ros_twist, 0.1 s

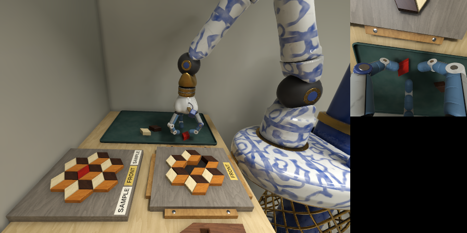R 398 -67 36, 0 0 -100, 93 -37 0, 43, tips 0 -30 133, 25 15 132, -25 15 133. Base. Camera 462 467 338, -5 -91 -41, -100 3 5

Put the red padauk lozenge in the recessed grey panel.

twist: {linear: {x: -0.004, y: -0.003, z: -0.031}, angular: {x: 0.00, y: 0.00, z: 0.00}}
gripper: {position: 0.043}
thumb: {thumb_x: 0.000, thumb_y: 0.000, thumb_z: 0.000}
index: {index_x: 0.000, index_y: 0.000, index_z: 0.000}
middle: {middle_x: 0.000, middle_y: 0.000, middle_z: 0.000}
cmd_vel: {linear: {x: 0.000, y: 0.000}, angular: {z: 0.00}}
